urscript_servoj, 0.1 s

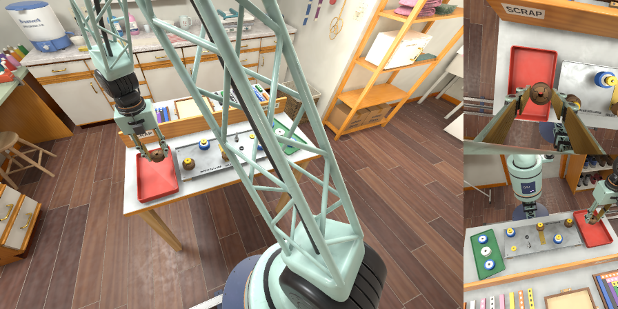R joints -28 35 112 -1 34 29, 647 326 110, 0 -2 -100, 0 -100 2, 57. Torso joints 143. Camera 53 184 707, 61 -22 -76, -33 -94 0
servoj([-0.4930, 0.6052, 1.9580, -0.0256, 0.5888, 0.5140])
rq_move(173)
set_torso([0.143])

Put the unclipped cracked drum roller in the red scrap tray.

servoj([-0.5266, 0.6628, 1.9538, 0.0065, 0.5274, 0.5198])
rq_move(195)
